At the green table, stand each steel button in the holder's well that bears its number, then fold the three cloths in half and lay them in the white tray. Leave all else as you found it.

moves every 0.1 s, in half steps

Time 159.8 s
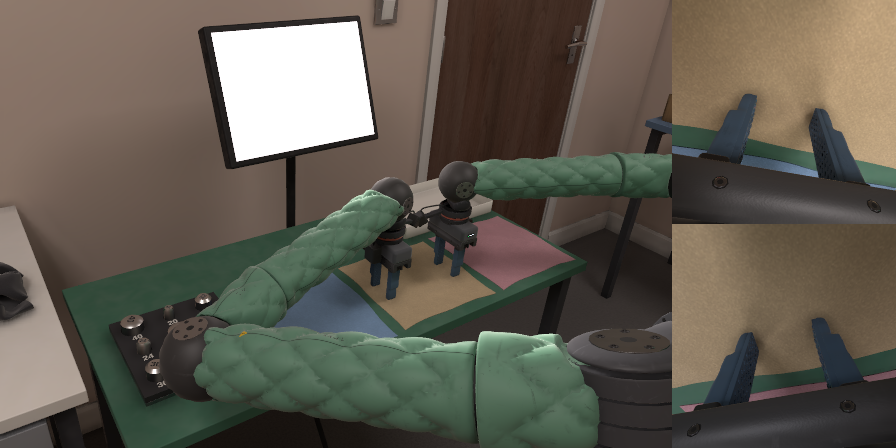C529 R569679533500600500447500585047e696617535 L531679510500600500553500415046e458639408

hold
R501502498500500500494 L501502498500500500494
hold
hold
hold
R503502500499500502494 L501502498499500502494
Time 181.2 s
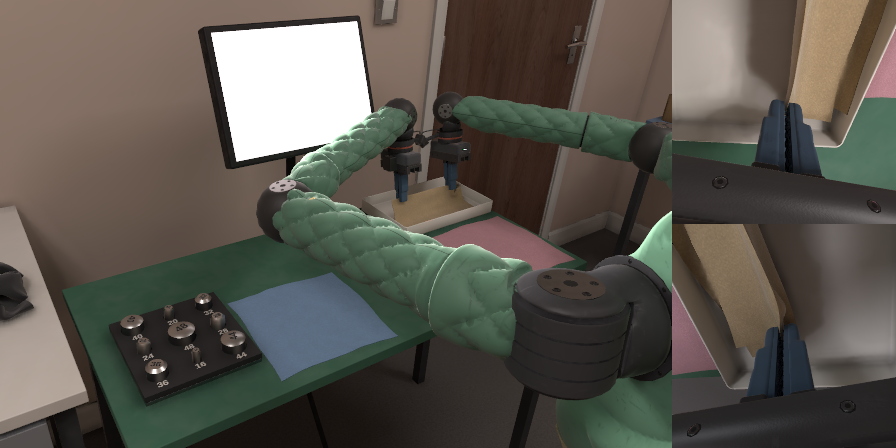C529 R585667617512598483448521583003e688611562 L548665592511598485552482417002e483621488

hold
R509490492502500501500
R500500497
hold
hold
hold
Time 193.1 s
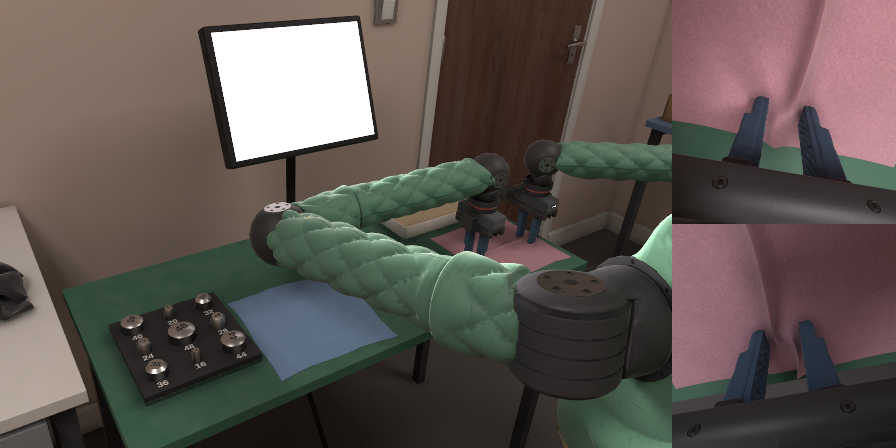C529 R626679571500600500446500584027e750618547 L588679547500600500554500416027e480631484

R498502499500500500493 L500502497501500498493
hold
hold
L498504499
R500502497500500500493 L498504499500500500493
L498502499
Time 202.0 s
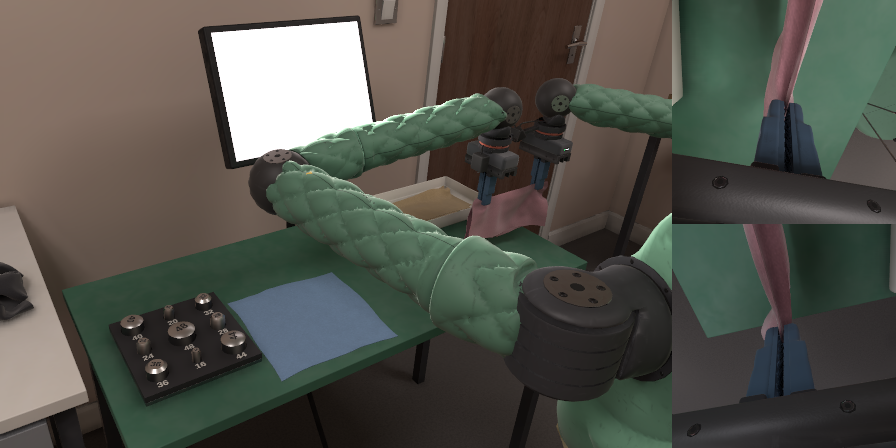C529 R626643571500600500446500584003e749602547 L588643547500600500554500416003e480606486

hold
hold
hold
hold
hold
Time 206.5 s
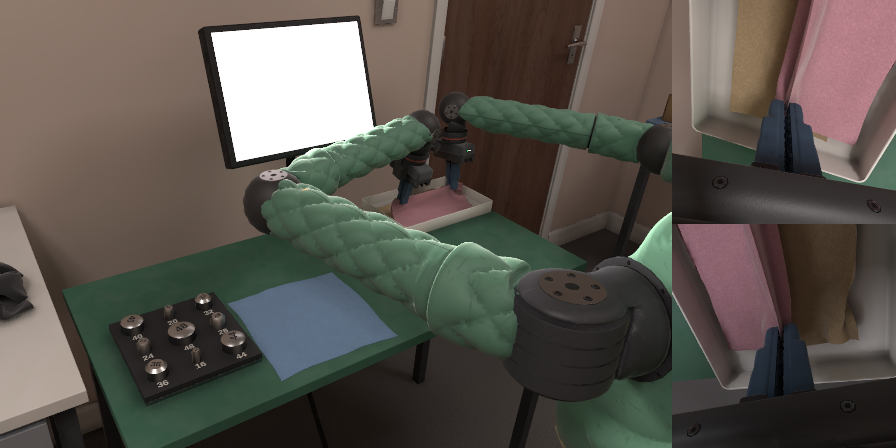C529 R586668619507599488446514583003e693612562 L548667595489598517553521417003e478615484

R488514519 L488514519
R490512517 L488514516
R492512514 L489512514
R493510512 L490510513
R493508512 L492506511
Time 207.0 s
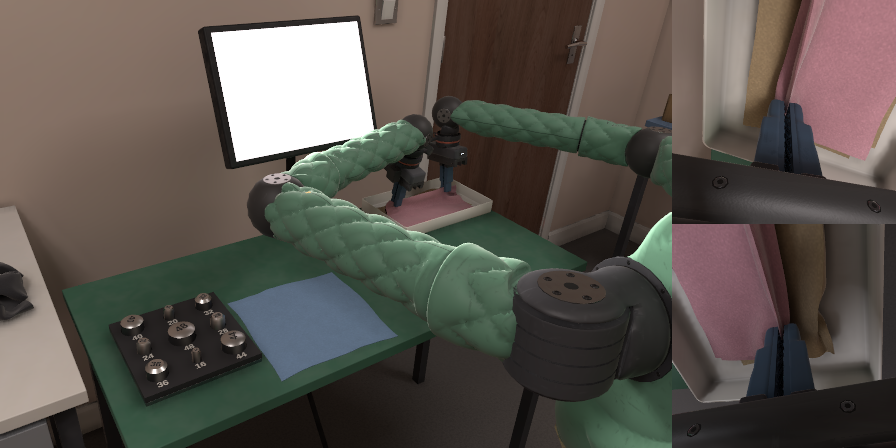C529 R583671623507599488446514583003e687614562 L546671599489598517553521417003e479617486

R493504510 L493504510
R495502506 L495504506
R498502506 L498502503
hold
hold
hold
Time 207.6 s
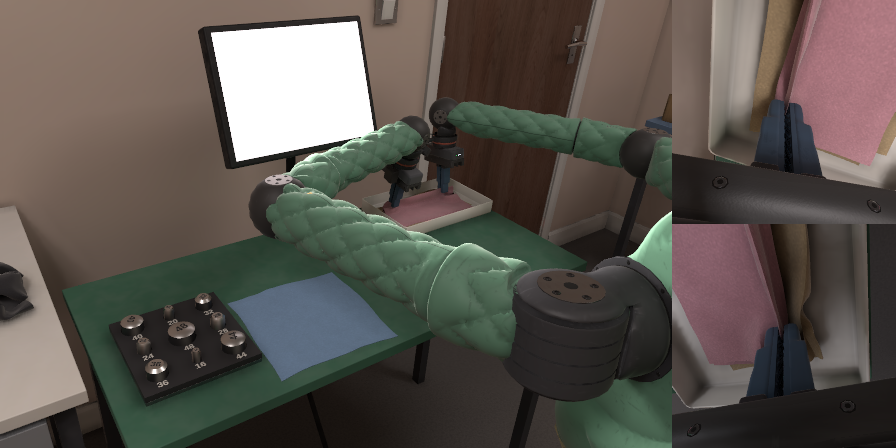C529 R582673625507599488446514583003e684615561 L544673601489598517553521418003e480618486

R501496498501500498521 L498498499500500500521
hold
R501498498500500500500 L501496498
hold
hold
hold
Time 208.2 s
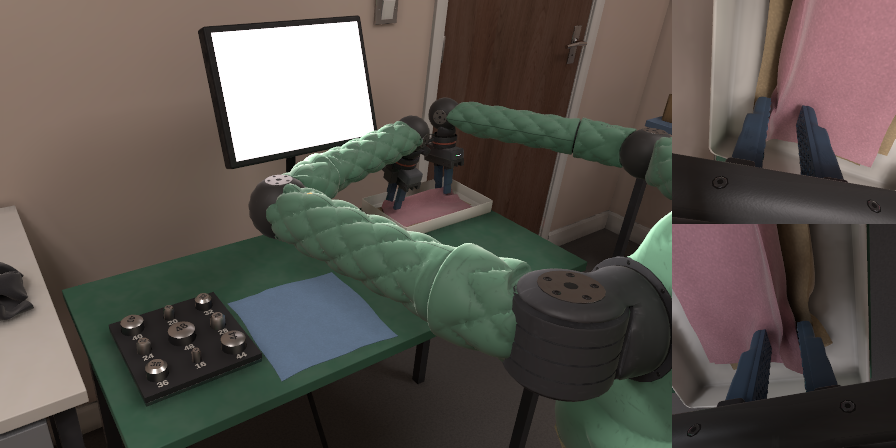C529 R582673625508599488446514583024e684615561 L544673601489598517553521418024e480618486

hold
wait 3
R504496498e484502498 L504498498
hold
hold
hold
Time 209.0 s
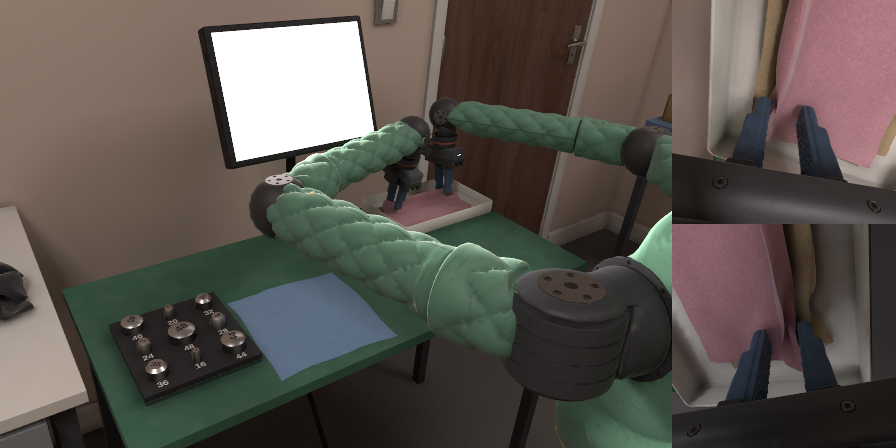C529 R582673625508599488446514583024e684614562 L545673601489598517553521418024e480618486

R501486498 L502488497
R502474497 L504476495
R503460492 L506464489
R506454489500500500505 L508456486500500500505e507486508
R512450481503500502500 L510452480497500498500e505480506
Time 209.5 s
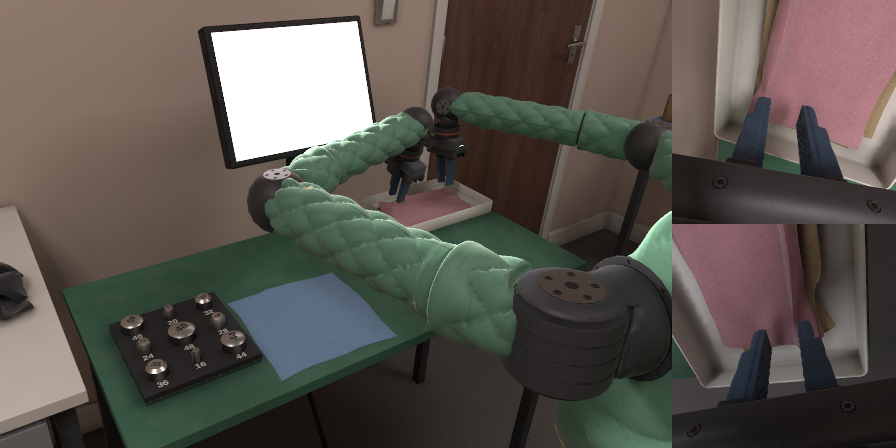C529 R583665624508599489446514583024e686610562 L546665599489598517553520417027e479615486

R516452472506500505515 L515454474494498495515e507488508
R521460466508500506500 L518458466489498494500
R522466464510500507508 L518460466488500493508
R522470464510500507500 L516466465489500492500
R518474469508498506503 L517472468490500493503
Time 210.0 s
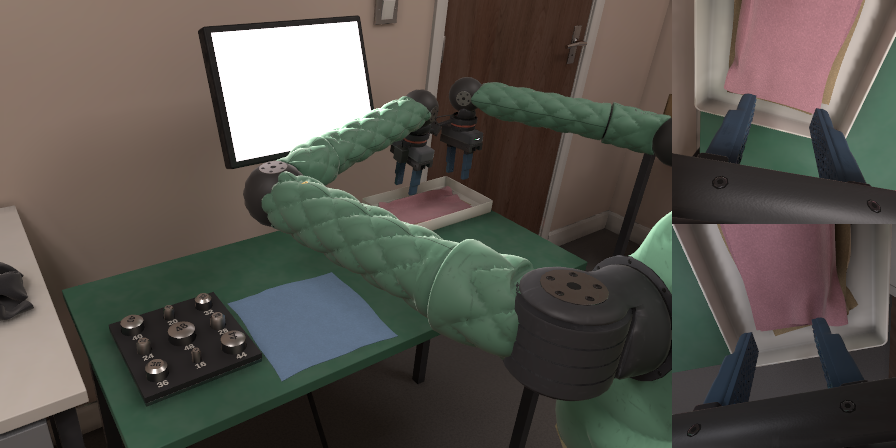C529 R588655615501600498446503584050e700607561 L550655590495600508554509417050e478611484

R514480475505498504500 L512478477492500497500
R510486480503500502500 L508486483494500498500
R504492488 L504492491
hold
hold
hold
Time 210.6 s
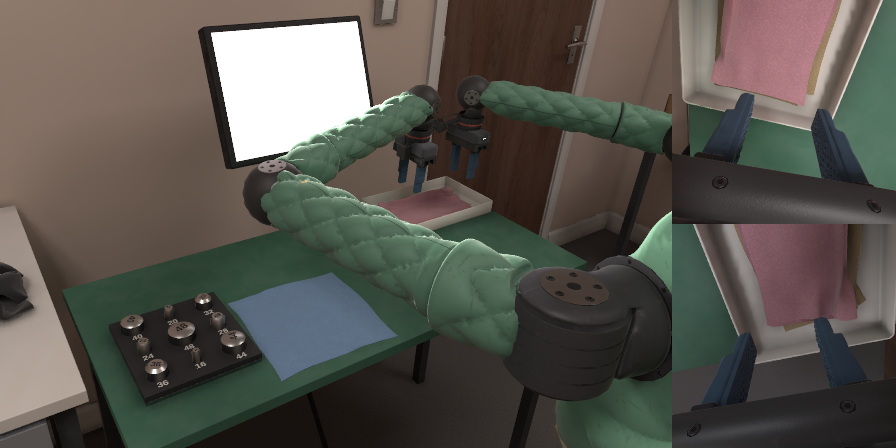C529 R590653612500600500445500584050e706606561 L552653588497600505554506416050e478610484

R494496488e483502502 L494498488
R487496478e480502503 L488498476
R481496468e478508503 L480498467
R476500462e475512504 L476500462498500499500
R470500457e476508502 L471498458
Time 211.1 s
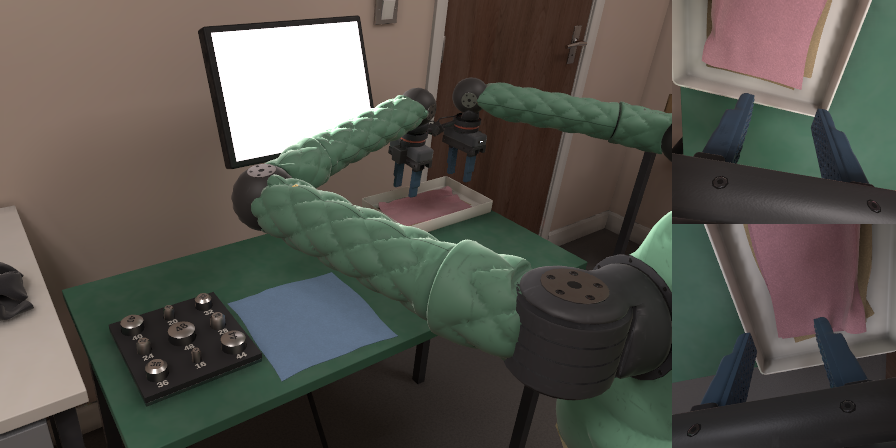C529 R586654606500600500445500584050e704606561 L548654581497600504554505416050e473610479

R467498450 L466496452
R463500442500502500500 L462500441
R458496436 L458498436498502499500
R454498428 L453498430e459504444
R450500423e455510504 L451500426
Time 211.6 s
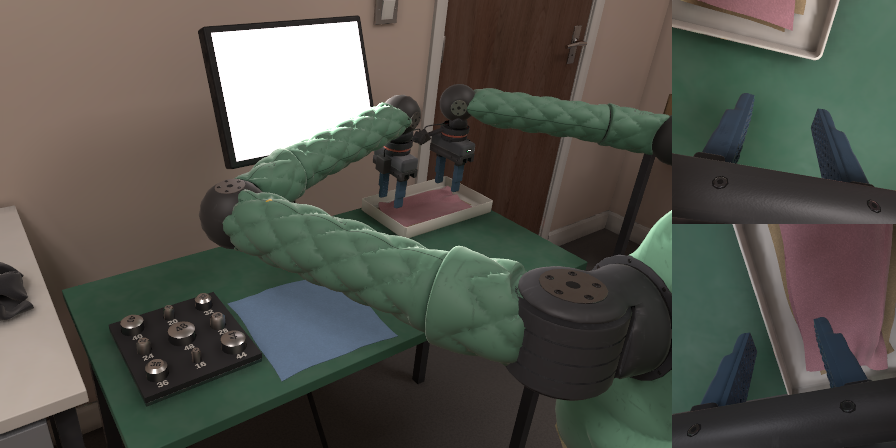C529 R575654590500600500446500584050e698606561 L537654565498600504554504416050e461611464

R448500419500502500500e448506503 L449500422498500499500
R447498418e448508503 L447498418498502499500
R448502419e444512501 L447500418
R448498419e447506500 L447498420
R450502420 L449502422496502499500
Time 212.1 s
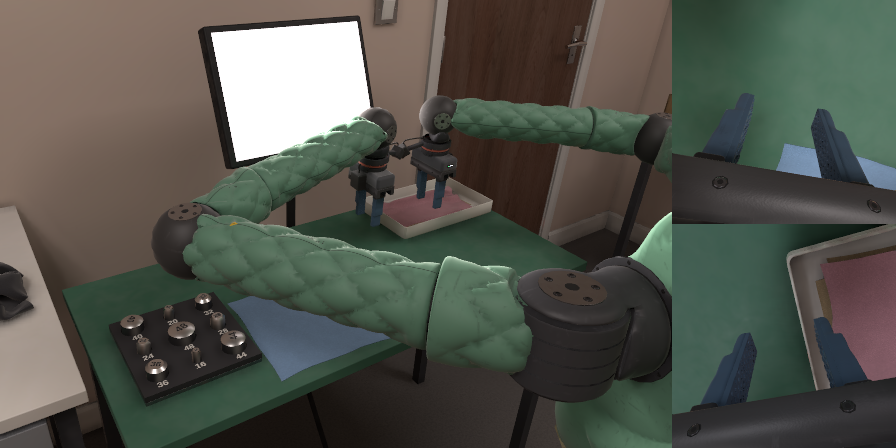C529 R562655570500600501447500585050e686606562 L523655546498600504553504415050e448611441

R447498418499502502500 L447498420
R448502416 L447504418
R447498418 L447500418498500499500
R447498418500500500500 L448498419
R447500418500502500500 L447498418497502500500
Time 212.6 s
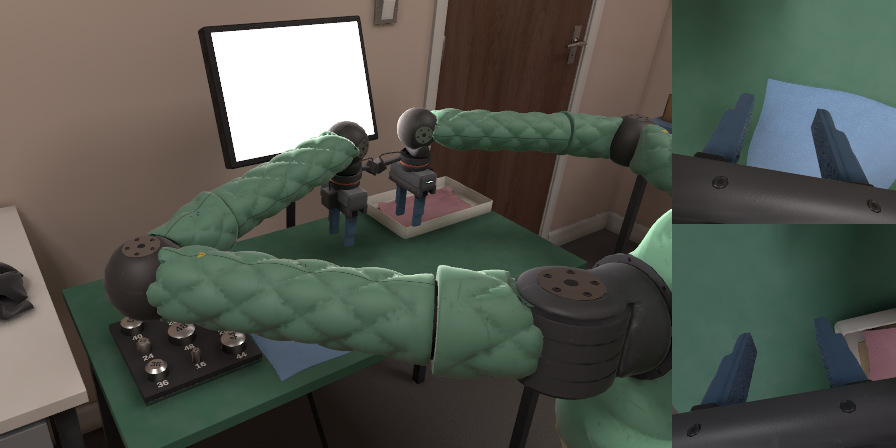C529 R545655545500600500448500585050e670607560 L507656521500600502552502415050e440611414

R448500419 L446500419
R448500419 L447500420
R448498419 L450500420498500499500
R448498419 L447500418
R450500420500502500500 L449498422498502499500
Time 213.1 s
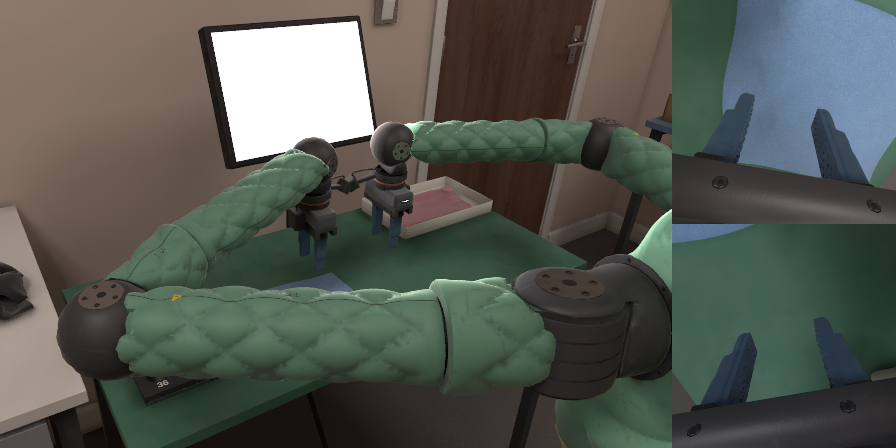C529 R530656523500600500449500586050e651609556 L491657499500600501551501414050e438610385

R450500420 L449498424
R452502424e426486475 L451502426e504496451
R454504431e434486475 L454506431e511496416
R461514438e438508476 L460514437
R468524446e448520479 L468524446
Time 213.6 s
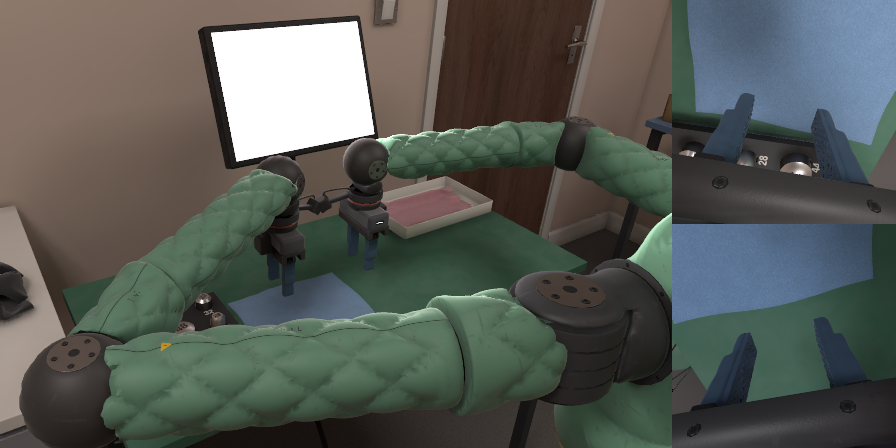C529 R517658503501600500449500586050e634607550 L478659480501600501551500414050e441608359

R477540460 L476540462
R485546474 L484546475
R492546487 L492544487
R498542493 L498540493
R501536496 L501536496
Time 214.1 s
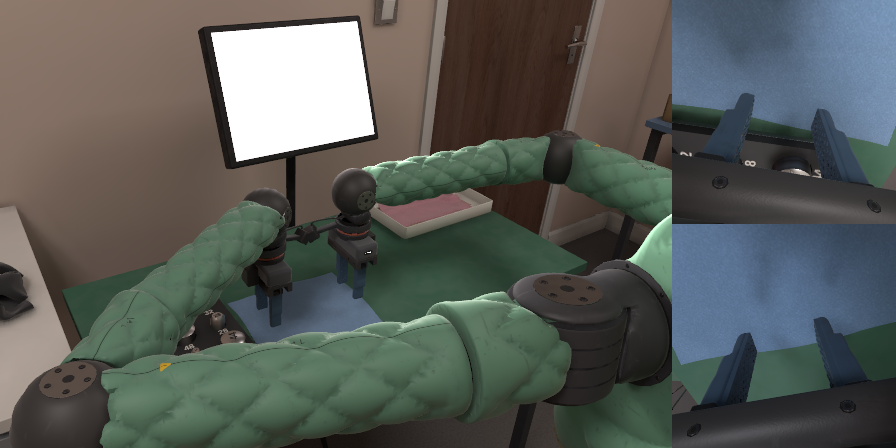C529 R513670496500600500449500586050e628614547 L474671473501600500551500414050e443609351

R502532497 L502532497
R503526500 L501526498
R503518500 L503518500
R503508500 L503508500
hold
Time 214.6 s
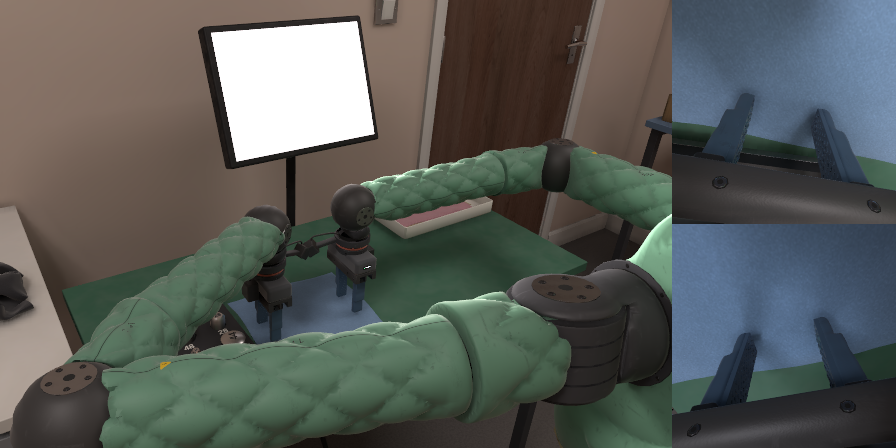C529 R513677496500600500449500586050e628618547 L474678473500600500551500414050e443609352

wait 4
R503498500
hold
hold
hold
R503500500
R503506500 L506500499
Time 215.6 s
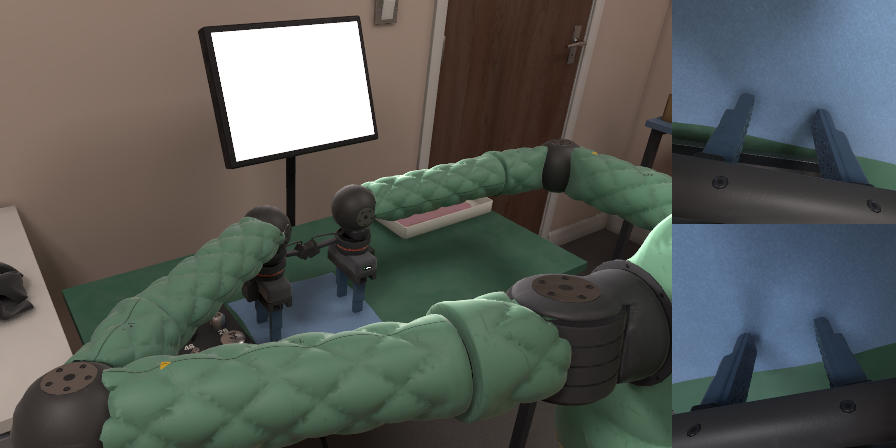C529 R513678496500600500449500586050e628618547 L474678473500600500551500414050e443609352

R502508497 L506502499
R502506497 L504504498
R501504498
L501502498
hold
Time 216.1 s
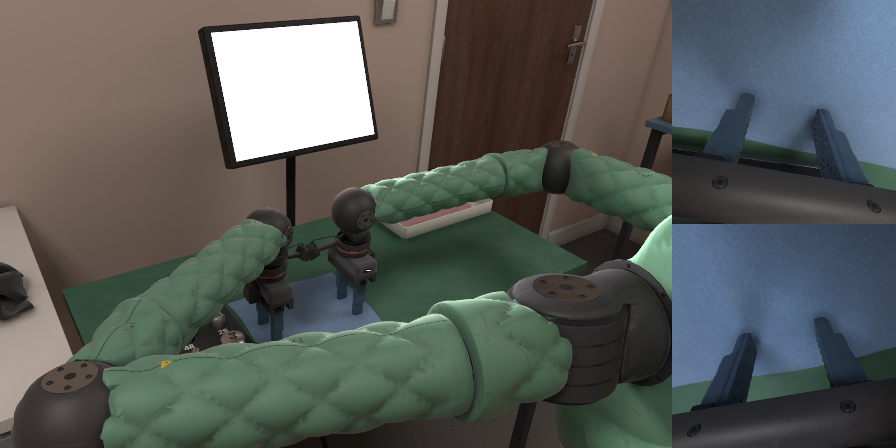C529 R513679496500600500449500586050e628619547 L474679473500600500551500414050e443610352

hold
R503504500500500500494 L501502498500500500494
hold
R501502498
hold
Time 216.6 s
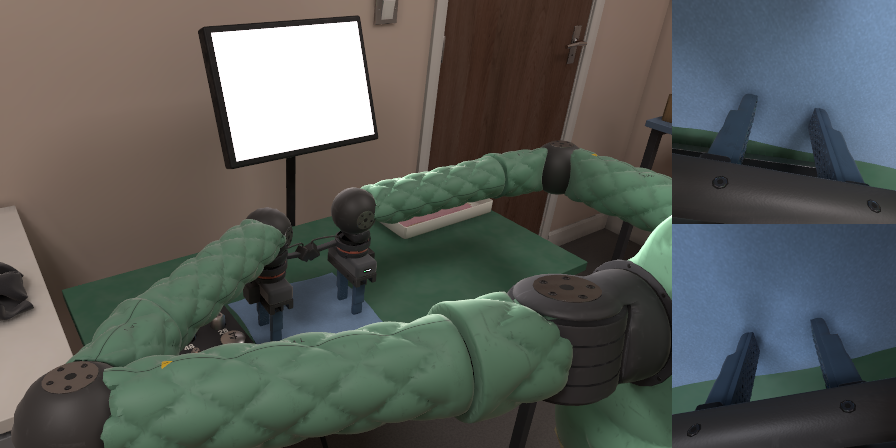C529 R513679496500600500449500586045e628619547 L474679473500600500551500414045e443610352

hold
L501500498
R503502500500500500493 L501500498500500500493
hold
hold
hold
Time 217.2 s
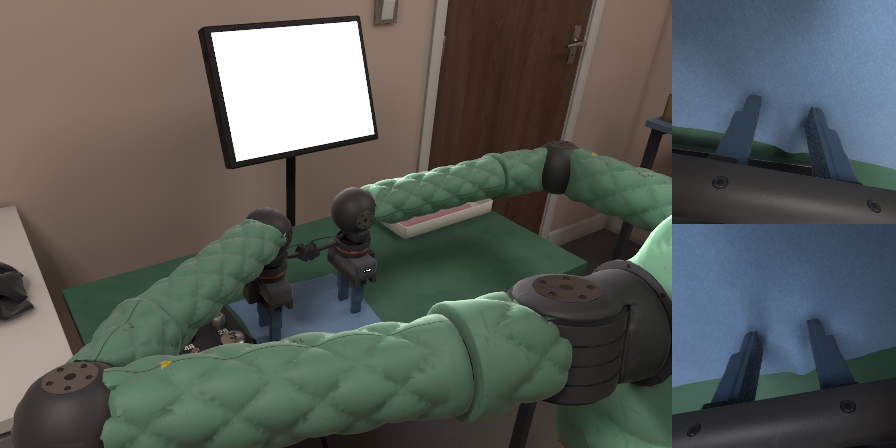C529 R513679496500600500449500586039e628619547 L474679473500600501551500414039e443610352

R502502497500498500493 L504502498499500502493
hold
hold
R503502500
R503502500499500502493 L501500498500500500493
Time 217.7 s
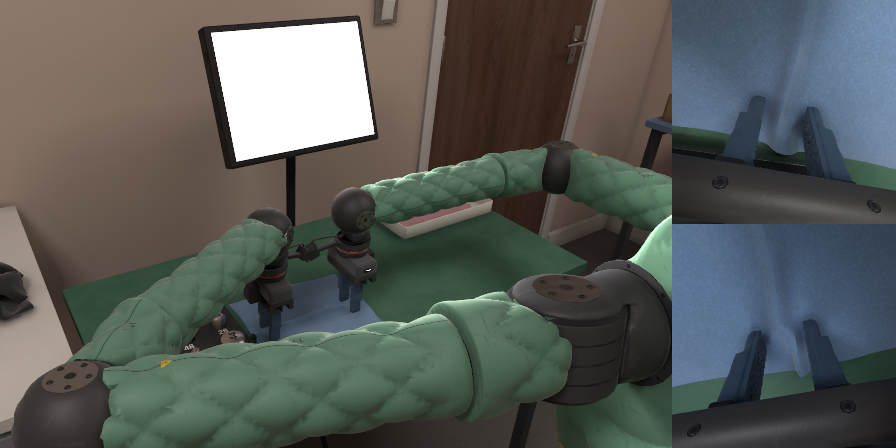C529 R513679496500600500449500586033e628619547 L474679473500600500551500414033e443610352

hold
L503502500
hold
R503502500501500498493 L501502498500500500494
hold
L501500498
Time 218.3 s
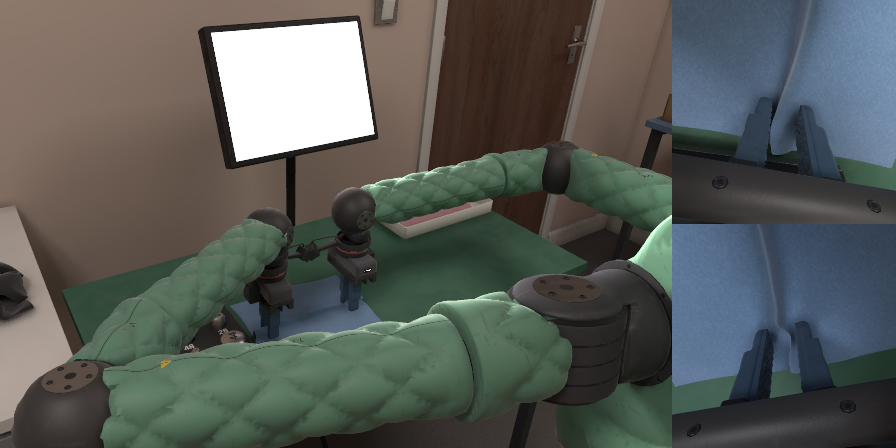C529 R513679496500600500449500586021e628619547 L474679473500600500550500414021e443610352

hold
R503502500500500500493 L503502500500500500493
hold
hold
hold
R501502498500502500493 L502500497500500500493
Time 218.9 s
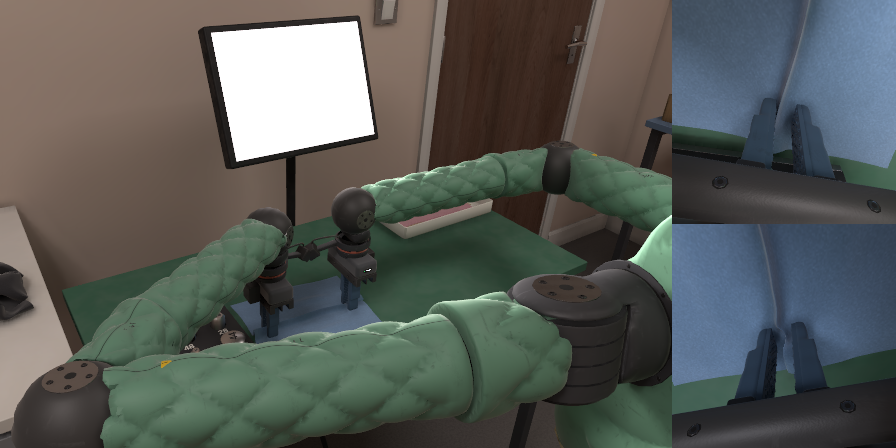C529 R513679496500600500449500586007e628619547 L474679473500600500550500414008e443610352

R501502498500502500493 L502500497500500500493
R504502498
L502502497
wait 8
L501500498
hold
L502502497
hold
hold
hold
hold
hold
hold
L502500497
hold
hold
L502502497
hold
hold
hold
hold
hold
hold
hold
R504504498 L502500497
hold
R504502498 L501502498
hold
hold
hold
hold
L502500497
hold
hold
L501502498
hold
hold
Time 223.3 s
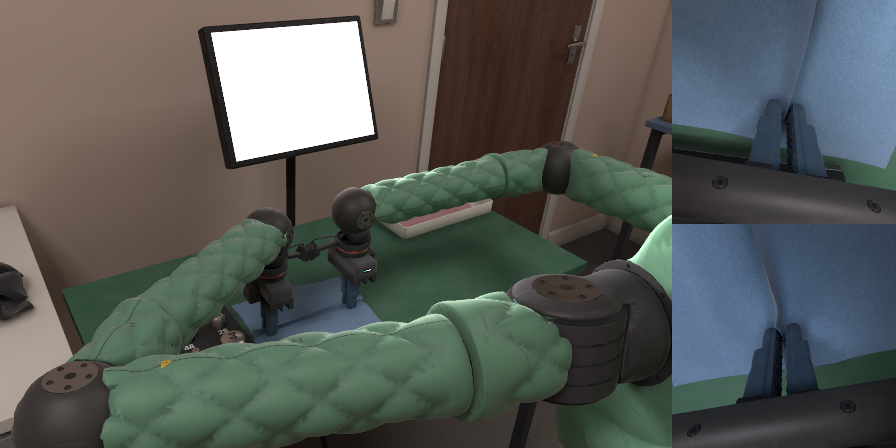C529 R513679496500600500449500586006e628619547 L474679473500600500550500414008e443610352

hold
L502500497
R504504498
hold
R504502498 L501502498
hold
R504502498500500500495
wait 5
L502500497
R503500500
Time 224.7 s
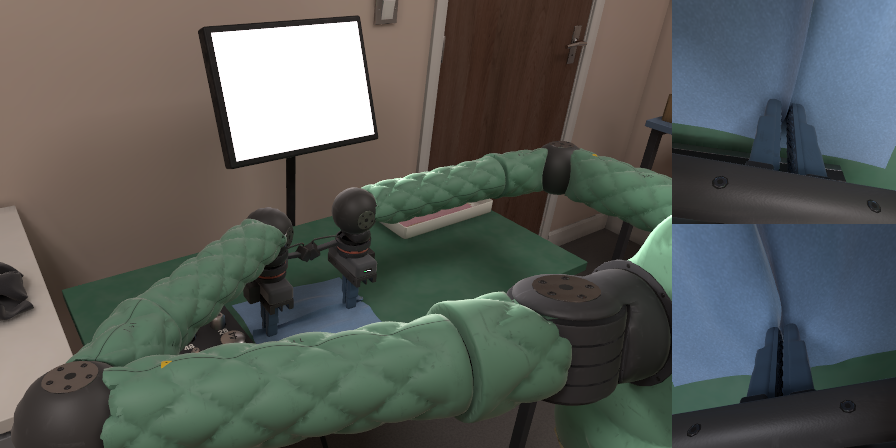C529 R513679496500600500449500586002e628619547 L474679473500600500550500414008e443610352

L501498498
R504498498
L504496498
R503496500
L501496498500498500495
hold
